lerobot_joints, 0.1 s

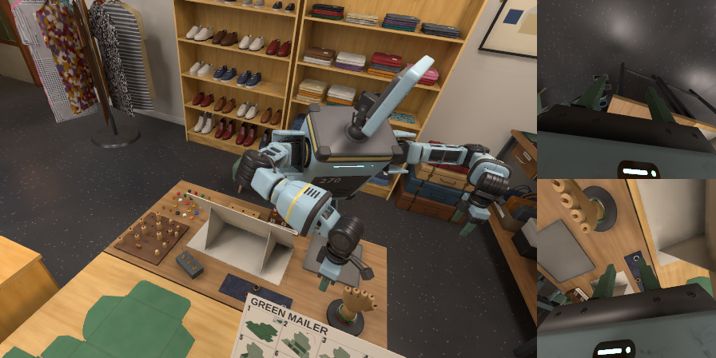R joints 140 36 -113 86 -70 84 -5, 562 -232 1028, -1 0 -100, 76 -65 0, 40. L joints 135 80 -98 122 99 -98 -70, 389 393 1013, 1 0 -100, 93 -37 1, 71. Torso joints 418. Base. Camera 939 -537 1703, -77 20 -60, 17 98 10
{"right_j1.pos": 140.0, "right_j2.pos": 36.5, "right_j3.pos": -113.0, "right_j4.pos": 85.9, "right_j5.pos": -69.7, "right_j6.pos": 84.4, "right_j7.pos": -4.9, "right_grip.pos": 36, "left_j1.pos": 135.3, "left_j2.pos": 80.2, "left_j3.pos": -98.1, "left_j4.pos": 122.2, "left_j5.pos": 98.7, "left_j6.pos": -97.5, "left_j7.pos": -69.6, "left_grip.pos": 64, "t1.pos": 417.6, "forward.pos": 0.0, "left.pos": 0.0, "turn_left.pos": 0.0}

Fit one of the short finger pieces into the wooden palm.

{"right_j1.pos": 140.0, "right_j2.pos": 36.6, "right_j3.pos": -113.0, "right_j4.pos": 86.0, "right_j5.pos": -69.7, "right_j6.pos": 84.3, "right_j7.pos": -4.9, "right_grip.pos": 36, "left_j1.pos": 135.3, "left_j2.pos": 80.2, "left_j3.pos": -98.1, "left_j4.pos": 122.3, "left_j5.pos": 98.7, "left_j6.pos": -97.6, "left_j7.pos": -69.6, "left_grip.pos": 64, "t1.pos": 417.7, "forward.pos": -2.1, "left.pos": -24.8, "turn_left.pos": -3.4}
